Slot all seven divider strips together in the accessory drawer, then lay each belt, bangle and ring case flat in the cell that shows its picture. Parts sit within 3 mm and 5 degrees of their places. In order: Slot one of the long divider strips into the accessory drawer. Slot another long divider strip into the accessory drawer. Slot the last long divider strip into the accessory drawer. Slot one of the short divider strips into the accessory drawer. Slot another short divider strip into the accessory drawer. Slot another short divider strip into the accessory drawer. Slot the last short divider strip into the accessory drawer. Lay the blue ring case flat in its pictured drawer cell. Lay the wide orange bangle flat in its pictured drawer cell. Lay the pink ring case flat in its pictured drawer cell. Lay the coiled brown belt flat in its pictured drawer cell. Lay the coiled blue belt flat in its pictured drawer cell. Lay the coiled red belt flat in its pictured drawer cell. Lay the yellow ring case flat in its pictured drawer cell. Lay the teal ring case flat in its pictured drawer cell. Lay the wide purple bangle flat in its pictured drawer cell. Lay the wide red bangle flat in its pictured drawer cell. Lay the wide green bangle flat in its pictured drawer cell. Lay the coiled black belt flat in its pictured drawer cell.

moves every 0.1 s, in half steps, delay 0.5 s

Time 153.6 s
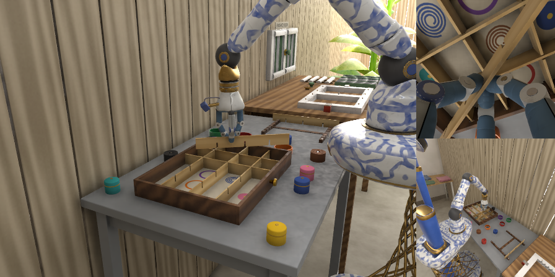C519 R516586507504600499502501600000t500489646i505504645m495504646e573470487

R486512486
hold
hold
hold
R500500500
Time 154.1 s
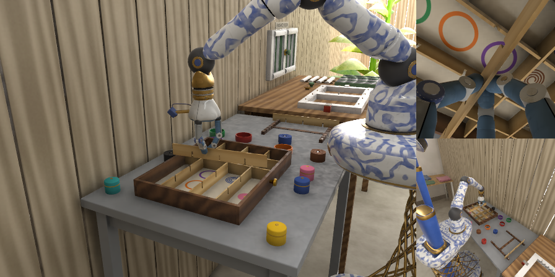C519 R498588487503600498545501589000t500489646i505504645m495504646e564482475

R500502500
R502506502498502502500
R503510504496502501500
R504510503
R500510500498500500500
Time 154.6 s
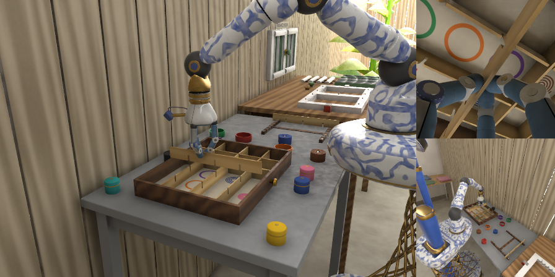C519 R496590485502600497549501587000t500489646i505504645m495504646e563484474

R498508500
R500506502
R500506500
R500508500502500502500
R500510500
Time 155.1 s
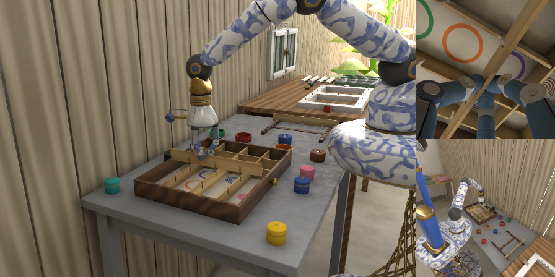C519 R497592486502600495550503587000t500489646i505504645m495504646e563484475

R502508500
R500508500500500502500
R500510500502500502500
R500510500
R500512500
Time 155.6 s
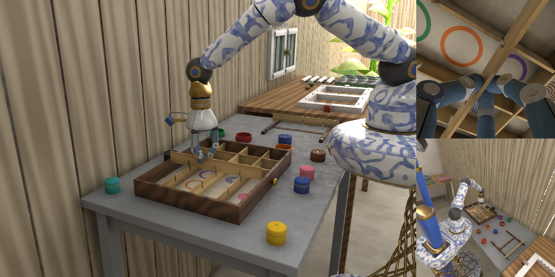C519 R496594486501600496550503587000t500489646i505504645m495504646e562485475

R500512502
R500512502
R498510500
R498510500
R500510500
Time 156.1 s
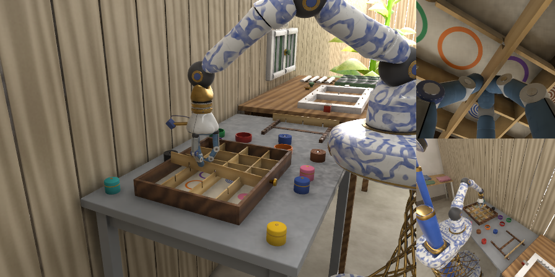C519 R497597486500600497550503587000t500489646i505504645m495504646e561486474

R500508500
hold
hold
hold
R500506500
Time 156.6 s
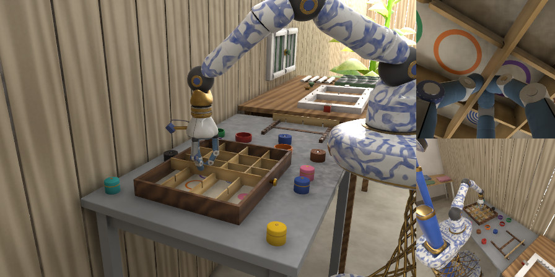C519 R496600486500600497550503587000t500489646i505503645m495504645e560488474

R500512500
R500514500
R502510500t500516491i480488485m520488485
R502506500t500506498i493496496m507496496
R500502500t500499500i501500500m499500500
Rt500499500i501501500m499501500
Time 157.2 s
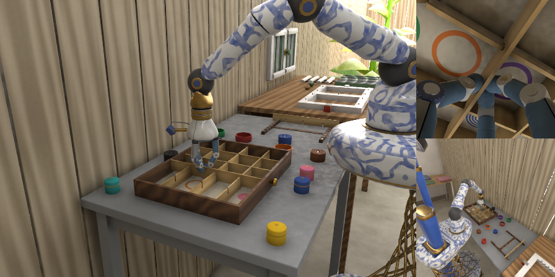C519 R496602486500600497550503587000t500489646i505503645m495504645e560488474

Rt500498499i501501499m499501499
Rt500498499i501501499m499501499
Rt500494500i506503500m494503500
Rt500492501i508504501m492504501
Rt500495501m492503501
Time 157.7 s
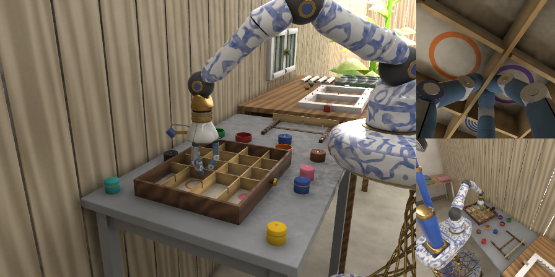C519 R497603486500600497550503587003t500488646i506505646m494505646e559490474

Rt500499501i505502501
Rt500501500m497501500
hold
hold
hold
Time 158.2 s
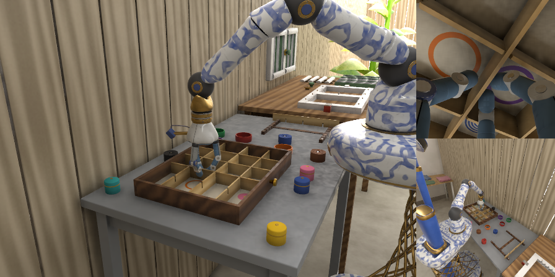C519 R497604486500600497550503587017t500481646i512508646m488508646e559490474

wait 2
R502478500
R504458503t500499500i502501500m499501500
R515446520
R527446540
R547462569t500499500
R563482591
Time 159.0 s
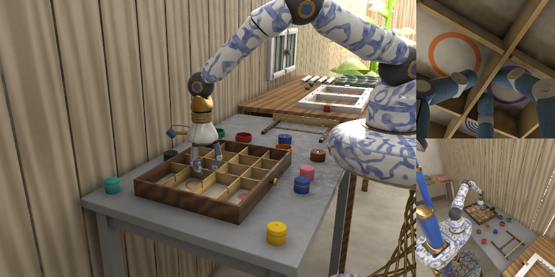C519 R497603486500600497550503587022t500481646i516509646m484509646e559490474

R567496600
R569500600
R571500600
R571500600
R569500600
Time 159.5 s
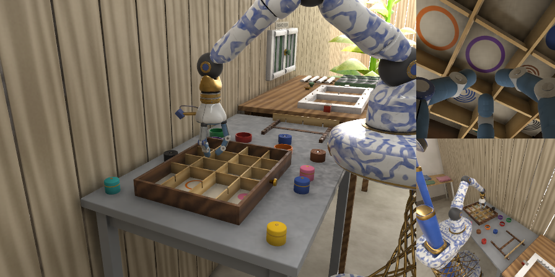C519 R504591497499600497550503587025t500480646i518510647m483510646e565479478

R569500600502500500500
R568500598
R571500600
R569500600
R569498600
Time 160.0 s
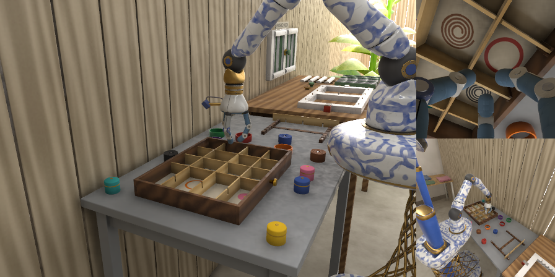C519 R525591527499600497550503587025t500479646i518510647m483510646e573470496

R569498600502500498500
R569500600
R571500600502500500500
R569500600
R568500598
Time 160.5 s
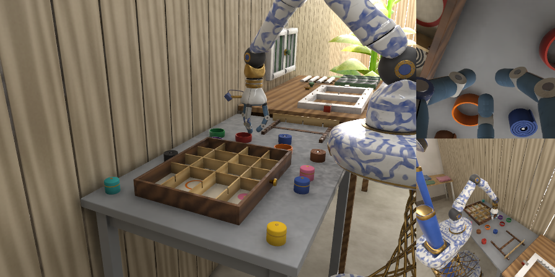C519 R542591552499600497550503587025t500479646i518510647m483510646e578469509

R567500600
R571500602502500500500
R569500600
R569498600
R569498600502500498500
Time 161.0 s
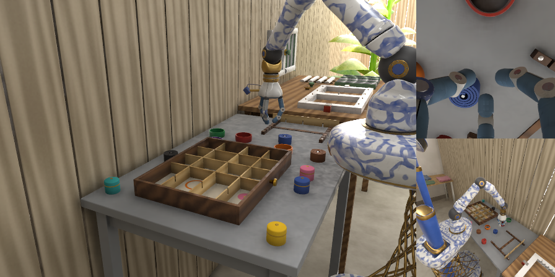C519 R561591579499600498550502587025t500479646i518510647m483510646e584471525

R568500598
R568502598
R563508589
R551514573504500501500
R534522551
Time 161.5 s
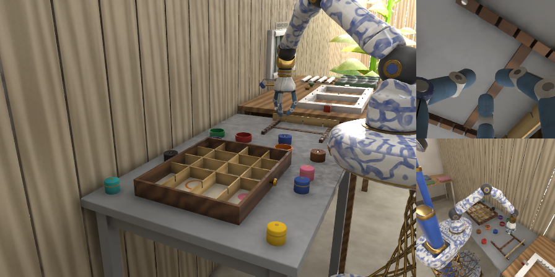C519 R581591607499600499550502587025t500479646i518510647m483510646e592479542

R520526531
R508518513
hold
hold
R500500500
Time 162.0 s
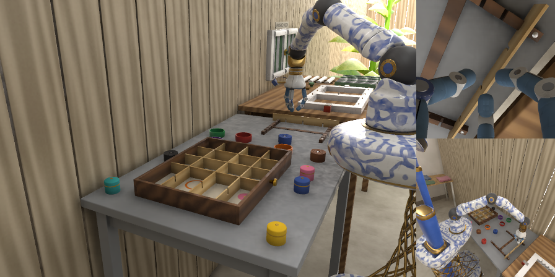C519 R597594630499600500550501587025t500479646i518510647m483510646e601492557

R500502500t500502500i499499500m501499500
R500514500500498500500t500503499i496498498m504498498
R500526498t500501500i499499500m501499500
R500528498t500503499i496498499m504498499
R500524498t500499501i501501501m499501501
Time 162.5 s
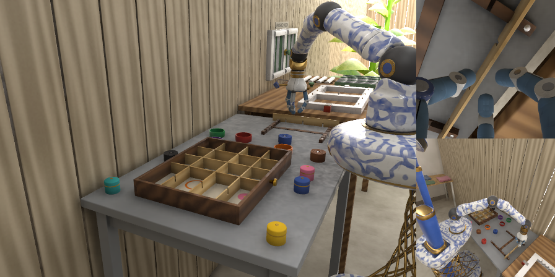C519 R599597633499600501550500587025t500479646i518510647m483510646e603497560

R500514500
Rm498501501
hold
Rt500503500i498499500m501499500
Rt500506500i496498500m504497500
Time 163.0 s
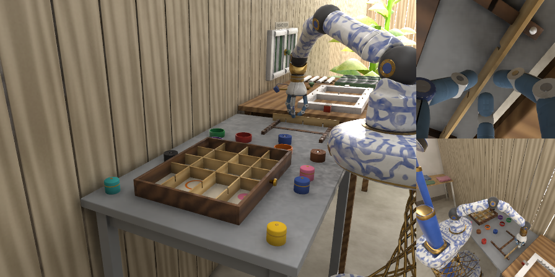C519 R599602633499600500549500587019t500482646i515509646m485509646e603499561

hold
Rt500506500i496497500m504498500
Rt500506500i496497500m504498500
Rt500506500i496497500m504498500
Rt500501500i496497500m504497500
Rt500505497i495497497m505497497
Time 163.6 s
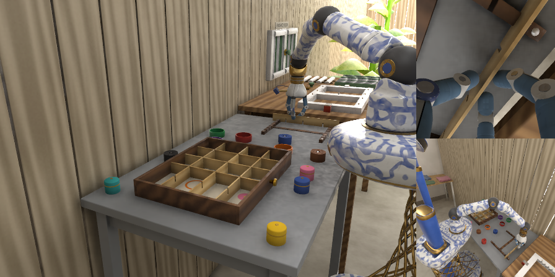C519 R599603633499600501549500587017t500485647i514508647m486508647e603500561

Rt500514492i485490490m515490490
Rt500523486i477486481m523486482
Rt500524485i476484480m524484480
R500500500m522485481
R500500500t500523485
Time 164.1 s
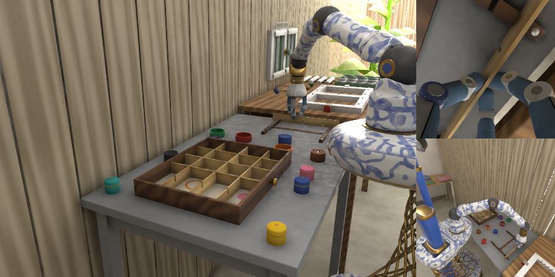C519 R599603633499600501549500587007t500489648i510506647m490506647e603500561

Ri478484482
Ri477485481m522485481
R500496500
R500478500
R500456500
R497434494500498500500
R490424483500492500500
R473440448500480500500
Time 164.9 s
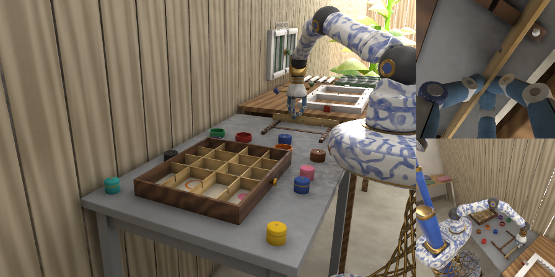C519 R599603633499600500549500587000t500491646i505505644m495505644e603500561

R455466413498468500500
R445488396498460498500
R442498391498454498500
R442500389498452498500
R442500391498450500500
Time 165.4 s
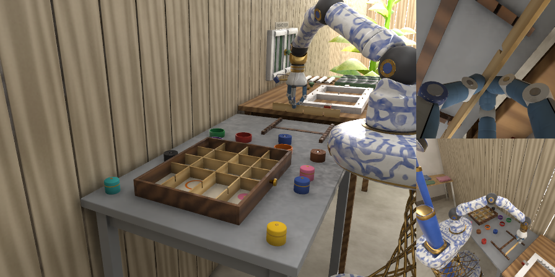C519 R597589630498600501545500589000t500491646i505505644m495505644e603492557

R442500391498446500500
R442500391498444498500
R444500394498442498500
R444500394498440500500
R442500393498438500500
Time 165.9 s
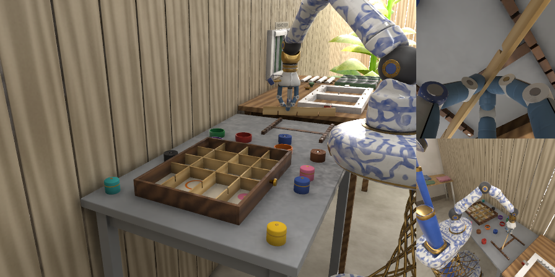C519 R582586602499600501506499600000t500491646i505505644m495505644e598473540

R442500393498438498500
R443500396500438498500
R445498398500438500500
R445498398498438500500
R443500396500438500500
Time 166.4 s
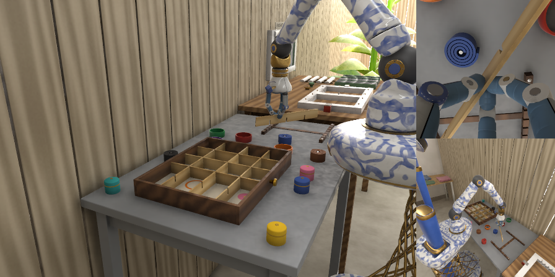C519 R565586569500600501448499585000t500491646i505505644m495505644e595463523

R443500396500438500500
R443500396500438500500
R443500398500438500500
R443500396500438500500
R444500394500438500500
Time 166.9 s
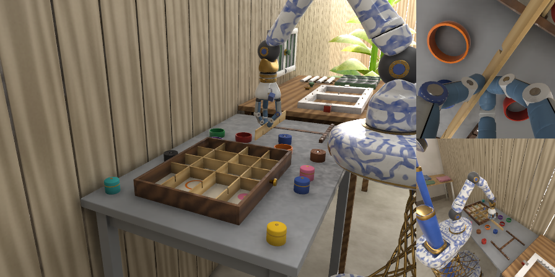C519 R551586543500600502411499547000t500491646i505505644m495505644e593460514

R443500396500440500500
R442498393500442500500
R442500393500444500500
R442500393500448502500
R443500396500450502500
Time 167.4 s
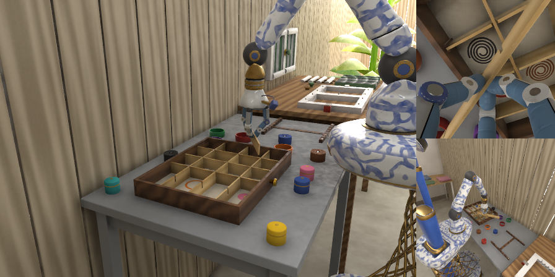C519 R534586512499600503401500484000t500491646i505505644m495505644e586461502

R444500394500452502500
R443500396500456502500
R448504406500462502500
R458510422500470502500
R469518443498478502500
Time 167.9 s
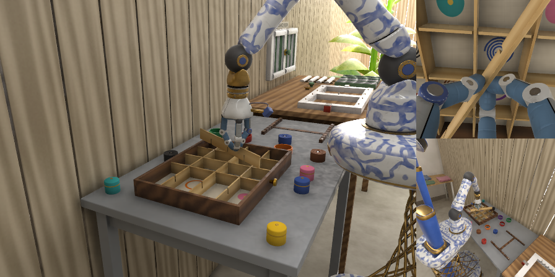C519 R518586482498600503423500436000t500491646i505505644m495505644e577466493

R481522463498484502500
R492514483
R499504496500498500500
hold
hold
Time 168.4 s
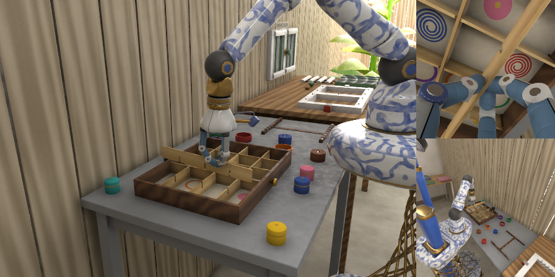C519 R505588459496600502448499415000t500491646i505505644m495505644e567476484

hold
R500500500502500498500
R500502500504500497500
R500504500
R502508500
R502508498
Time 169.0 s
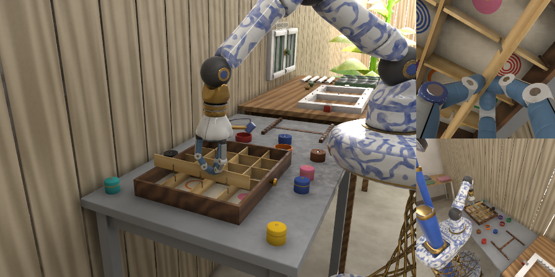C519 R504590457496600501451499413000t500491646i505505644m495505644e566478483

R502506498
R500506500
R500508500
R500510500498500498500
R500510500
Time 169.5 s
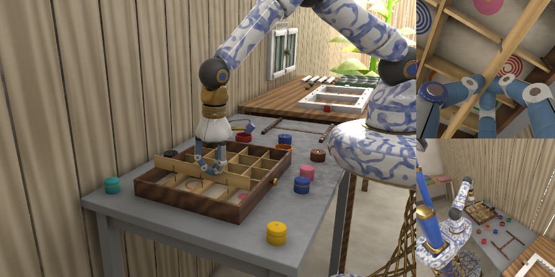C519 R504591457498600503451502413000t500491646i505505644m495505644e565479482

R500508502498500498500
R500508500
R500510500
R498510500
R500510500
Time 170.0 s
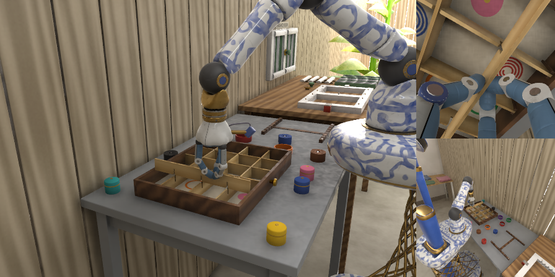C519 R504593456498600503451502413000t500491646i505505644m495505644e564481482

R500510500
R500510500
R500510500
R500510500
R500508500
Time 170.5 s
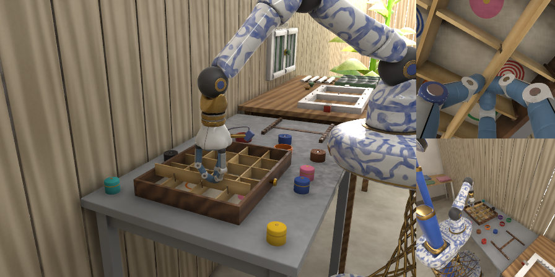C519 R504597456500600502451501413000t500491646i505505644m495505644e562483482

hold
hold
hold
R500506500
R500512500
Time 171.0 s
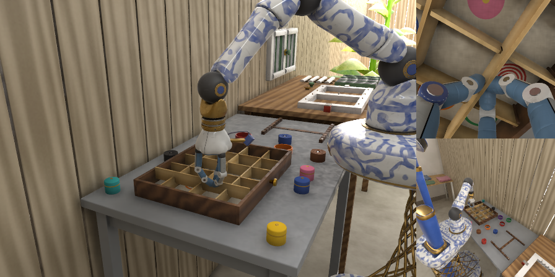C519 R504599456500600502451501413000t500491646i505505644m495505644e561484482

R500512502
R500510502t500518489i482488486m517488486
R500506500t500506497i494496496m506496496
Rt500499500i501500500m499500500
Rt500499500i501501500m499501500
Rt500498500i501501500m499501500
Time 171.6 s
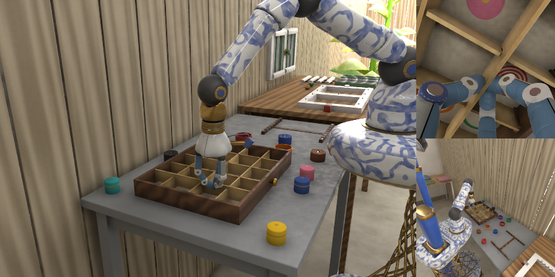C519 R504601456500600502451501413000t500491646i505505644m495505644e561486482

Ri502501500m498501500
Rt500494499i505502500m495502500
Rt500492500i507502501m493502501
Rt500493500i507502501m493502501
Rt500497500m495501501
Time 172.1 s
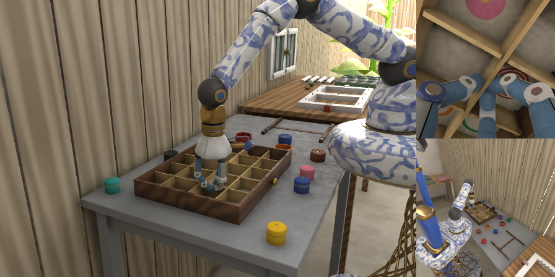C519 R504602456499600502451501413005t500489647i507507645m493507645e560486482

Rm497501501
Ri502500501m498500501
hold
hold
hold
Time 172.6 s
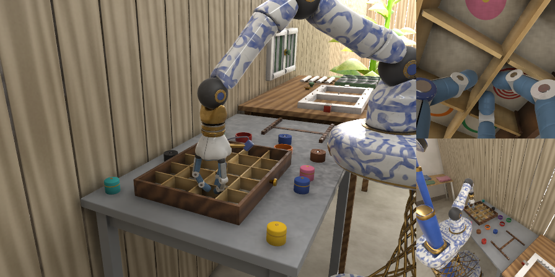C519 R504603456499600502451501413019t500481647i514509646m486509646e560486482

hold
R502480500
R504460503500502500500t500497501i503502500m497502500
R511440508500510502500t500491501i507504500m492504500
R522430517499522506500t500486500i512507500m488507500
R550442537500536512500t500483500i515509500m485509500
